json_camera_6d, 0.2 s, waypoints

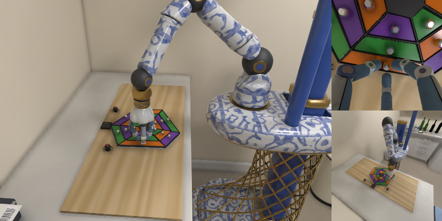R -90 108 1048, -3 86 51, 94 20 -28, 20, tips 0 -19 147, 15 9 147, -15 9 147. Base. Camera 675, 2 -86 -51
{"arm": {"position": [-0.090, 0.108, 1.048], "rotation": [0.339, -0.471, 0.814, 0.940, 0.201, -0.276], "gripper": 0.020, "thumb": [0.000, -0.019, 0.147], "index": [0.015, 0.009, 0.147], "middle": [-0.015, 0.009, 0.147]}, "base": [0.000, 0.000, 0.000]}

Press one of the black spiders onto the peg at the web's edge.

{"arm": {"position": [-0.093, 0.093, 1.038], "rotation": [0.380, -0.463, 0.801, 0.924, 0.221, -0.311], "gripper": 0.042, "thumb": [0.000, -0.028, 0.147], "index": [0.025, 0.014, 0.147], "middle": [-0.025, 0.014, 0.147]}, "base": [0.000, 0.000, 0.000]}
